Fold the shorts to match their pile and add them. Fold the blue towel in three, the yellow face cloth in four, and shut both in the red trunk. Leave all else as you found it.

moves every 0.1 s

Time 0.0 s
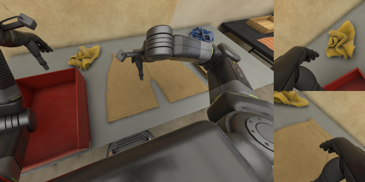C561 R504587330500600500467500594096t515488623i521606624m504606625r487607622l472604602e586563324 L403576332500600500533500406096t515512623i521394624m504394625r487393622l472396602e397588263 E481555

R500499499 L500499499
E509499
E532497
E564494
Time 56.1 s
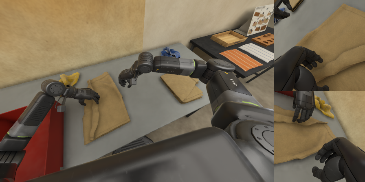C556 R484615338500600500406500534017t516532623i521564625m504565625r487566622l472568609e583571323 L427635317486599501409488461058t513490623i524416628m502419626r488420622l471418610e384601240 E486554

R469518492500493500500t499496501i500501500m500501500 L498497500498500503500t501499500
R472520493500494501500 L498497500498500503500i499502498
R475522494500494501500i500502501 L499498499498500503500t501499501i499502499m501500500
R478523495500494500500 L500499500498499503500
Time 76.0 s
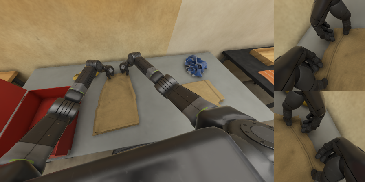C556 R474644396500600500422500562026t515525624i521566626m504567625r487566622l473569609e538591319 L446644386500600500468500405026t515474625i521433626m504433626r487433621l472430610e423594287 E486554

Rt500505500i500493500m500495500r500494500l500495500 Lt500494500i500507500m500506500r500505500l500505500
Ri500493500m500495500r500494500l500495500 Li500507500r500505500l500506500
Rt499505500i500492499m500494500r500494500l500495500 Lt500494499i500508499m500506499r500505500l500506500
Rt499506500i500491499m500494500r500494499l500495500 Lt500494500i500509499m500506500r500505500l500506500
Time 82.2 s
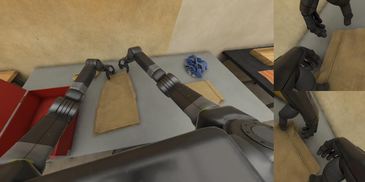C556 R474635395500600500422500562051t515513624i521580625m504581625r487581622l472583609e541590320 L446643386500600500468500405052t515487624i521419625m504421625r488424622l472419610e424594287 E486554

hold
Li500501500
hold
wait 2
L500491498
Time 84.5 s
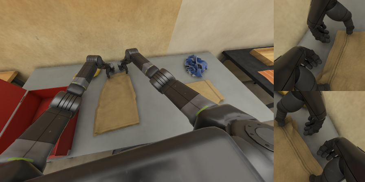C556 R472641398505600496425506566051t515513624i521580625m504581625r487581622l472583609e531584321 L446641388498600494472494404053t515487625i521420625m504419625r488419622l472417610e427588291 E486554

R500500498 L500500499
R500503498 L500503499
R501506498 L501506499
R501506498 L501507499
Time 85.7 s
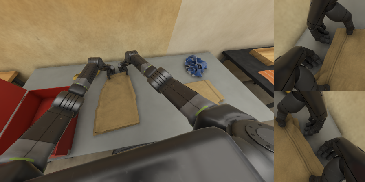C556 R472645399504600496425506566052t514513624i521580625m504581625r487581622l472583609e528582321 L445645389498600495472495404052t515488624i521421625m504420625r488419622l472417610e429589292 E486554

Lt500498500i500498501m501500501
Rt501501500
R502504498t501505500i500495500m500495500r500495500l500495500 Lt500494500i500505500m500505500r500505500l500503500
R503504497 L499504496t500495500m500506500
R503504497499500499500r500495500l500495500 L499504495498500501500t500495500i500506500r500505500l500503500
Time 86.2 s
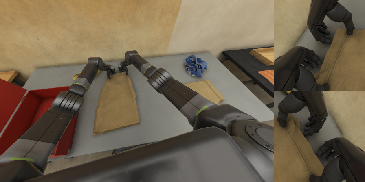C556 R472645398504600496425506566048t515514624i521577625m504577625r487577622l472579609e529583321 L446645389499600495472495404047t515485625i521423626m504424626r488423622l473419610e429589292 E486554

R504504497t500505500i500496500m500496500r500495500l500495500 L498504495t500495500i500506500m500506500r500505500l500503500
R503504496i500496500m500496500r500495500l500495500 L498504495t500495500i500506500m500506500r500505500
R504504496499500499500t500505500i500496500m500496500r500495500l500495500 L498504494498500500500i500507500m500506500r500505500l500503500
R504504496i500496500m500496500r500495500l500495500 Lt500495500i500507500m500506500r500505500l500503500
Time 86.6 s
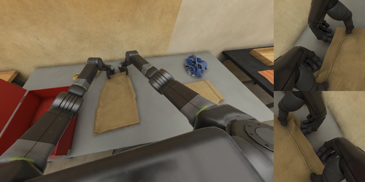C556 R473645398505600495425507566040t514518624i521574625m504572625r487571622l472573609e530584321 L445645388498600494472494404037t515481625i521427626m504431626r488429622l472422610e428589291 E486554

R503504497499500499500t501504500i500496500m500496500r500495500l500495500 L499504495498500501500t500495500i500507500m500506500r500505500
R503504497t501504500i500496500m500496500r500495500l500495500 L498504495t501495500i500508500m500506500r500505500l500503500
R504504497499500499500t501505500i500496500m500496500r500495500l500495500 L498504495498500501500t501494499i500508499m500506499r500505500l500503500
R504504496i500496500m500496500r500495500l500495500 Lt500494499i500509499m500506499r500505500l500504500
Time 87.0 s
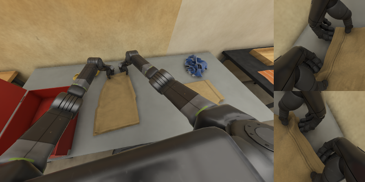C556 R473645397506600494425508566033t515521624i521571625m504567625r487565622l472566609e530584321 L445645387498600493472492404027t515477625i521434626m504437626r488435622l472426610e428590291 E486554

R504504497499500498500t500505500i500496500m500496500r500495500l500494500 L499504496498500501500t500494500i500509499m500506500r500505500l500504500
R503504497t500505500i500496500m500496500r500495500l500494500 L499504496498500501500m500505500r500505500l500504500
R503504497t500505500i500496500m500495500r500494500l501494500 L498504496498500501500t500495500i500507500m500505500r500505500l500505500
R504504497499500499500t500506500i500495500m500495500r500494500l501494500 L498503495498500500500t500493499i500507499m500506499r500506500l500505500
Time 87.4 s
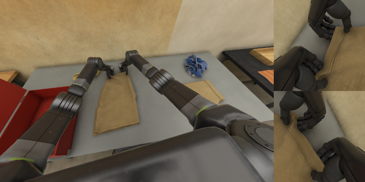C556 R474645397507600494425510566025t515524625i521567625m504563625r487559622l472559609e531584321 L445645386497600491472491404018t515474625i521440626m504443626r488441622l472431610e428589291 E486554

R504504497t500506500i500495500m500495500r500494500l500494500 L498504495498500500500t500492499i500508499m500506499r500506500l500506499
R504504497499500498500t500507500i499495500m500495500r501494500l500495500 L498504496498500501500i500509499m500506500r500506500l500506499
Rt500507500i499494500m500495500r501494499l500494500 L498503496498500501500t500496500i500503499m500505500r500506499l500506500
R504504498499500499500t500508500i500494500m500495500r500494499 L498504496498500501500t500499500i499503499m500506500r500506499l500505500
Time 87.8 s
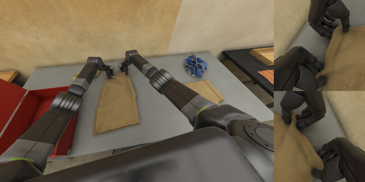C556 R474645396509599493425511565016t515529625i521563626m504557625r488551622l472552610e531584321 L445645386497599489472489405009t515471625i522444627m504449626r488448622l472439609e428589291 E486554

R503504498498500499500t500504499i500493500m500495500 Lt501482495i499514495m500505497r500505499l501508500
R503504498i500493499m500494500 L498503497498500501500t503466487i498521491m501509495l501511500
Ri500492499m500494499 Lt505455477i497525487m501511492r500502500
Ri500492499m500494499 Lm501512493
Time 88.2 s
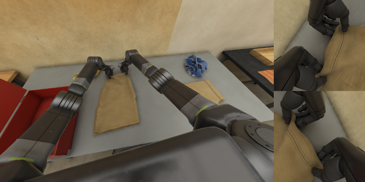C556 R474645396509599491425513565009t516530625i521557626m504551626r487547621l472549609e530583321 L445645385497599488472487405003t516468624i522449626m505451626r487452622l472450609e428588292 E486554

Rm500495499 Lt505458478
Ri500492499
Rt499505499i499496499m500498499 Li496526487m499514493
Rt501522494i498488496m501494497
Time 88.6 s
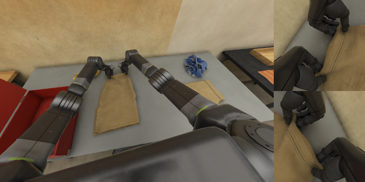C556 R474645396509599491425513565006t516529625i522553626m504549626r487547621l472549609e530583321 L445645385497599488472487405002t516466624i522448626m506450626r487452622l473451609e428588292 E486554

Rt503536485i498481491m501490494 Lt505458478
Rt505544477i498476487m501487492 Li496526486m501514492
Rt505541478i499475487m502486492
hold
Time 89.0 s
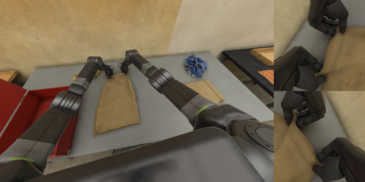C556 R474645396509599491425513565000t517536624i520553626m504549626r487547621l472549609e530583321 L445645385497599488472487405002t516466624i522448626m503451626r487452622l473451609e428588292 E486554

Li496527486m502514492
Ri498473487
hold
Rt504539479
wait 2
R503498497501500500500e510505502 L499498497500500500500
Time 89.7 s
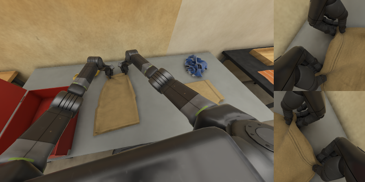C556 R474645396509599491425513565000t517537624i521553627m503549626r487547621l472549609e530583321 L445645385497599488472487405002t516466624i522448626m504451626r487452622l473451609e428588292 E486554

R504492495 L499492495501500500500
R505485493501500501500i497472486 L500484492502500500500
R505479491502500502500 L500479489503500500500e481507490
R505477489503500503500 L501477487503500499500
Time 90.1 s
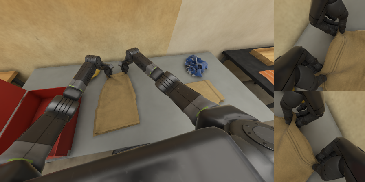C556 R475639393507600494425509565000t518539623i522554627m503548626r487547621l472549609e538588320 L445639382497600491472491405002t516466624i522448626m504451626r487452622l473451609e423592288 E486554

R505477488503500503500 L501478487503500499500
R505479487502500502500t503537479 L502479487504500499500
R505480486502500502500 L502479486504500499500
R506480485502500503500 L502480484503500499500
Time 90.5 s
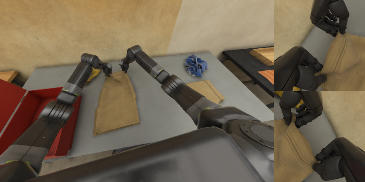C556 R477630388503600498425504566000t518539623i522554627m503548626r487547621l472549609e547592319 L447630377499600497472496404002t516466624i522448626m504451626r487452622l473451609e417595283 E486554

R506481484502500503500 L503481484503500499500
R505485486502500502500 L502485486502500499500
R504490490 L501489490502500499500
R503494495t503537479 L500494494
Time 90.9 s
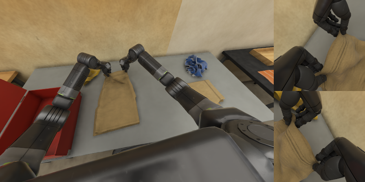C556 R478625383500600500425500566000t518539623i522555627m503548626r487547621l472549609e553595318 L448625373500600500472500404002t516466624i522448626m504451626r487452622l473451609e413597280 E486554

R502497498500500500500
R501499499
hold
R501498499 L500498498
R502495494501500500500 L501494494501500500500
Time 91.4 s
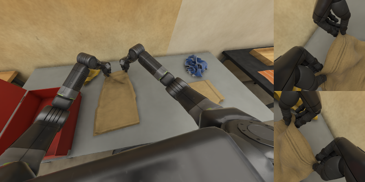C556 R478625383500600500425500566000t518539623i522555627m503548626r487547621l472549609e553595318 L448625372500600500472500404002t516466624i522448626m504451626r487452622l473451609e412597279 E486554

R504490488502500501500 L502490488502500501500
R506486481503500501500 L504486481503500501500
R507483477503500501500 L506483477503500501500
R507481476503500501500 L506481475503500501500
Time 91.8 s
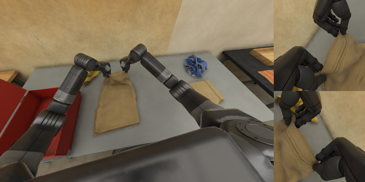C556 R480619375498600504425496566000t518540623i522555627m503548626r487547621l472549609e559598316 L450619364499600505472504404002t516466624i522448626m504451626r487452622l473451609e409599275 E486554

R507481476503500501500 L506481476503500501500
R507482476504500500500 L505482476503500501500
R507482476504500500500 L505482476503500501500
R506481476503500501500 L506481476504500501500
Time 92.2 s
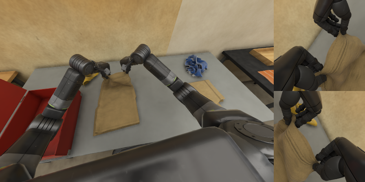C556 R483612366497599510425491566000t518540623i522555627m503548626r487547621l472549609e564600314 L452611355497599510472509404002t516466624i522448626m504451626r487452622l473451609e406601271 E486554

R507481477503500501500 L506481477504500500500
R505485481 L504485481
R504489487502500500500 L503489486501500500500
R502495493 L501494493
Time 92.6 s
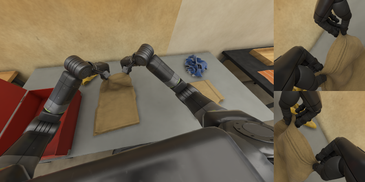C556 R484607360496599513425489565000t518540623i522555627m503548626r487547621l472549609e567601313 L454606349497599513472512405002t516466624i522448626m504451626r487452622l473451609e404602269 E486554

hold
L500499499
hold
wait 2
B497500500
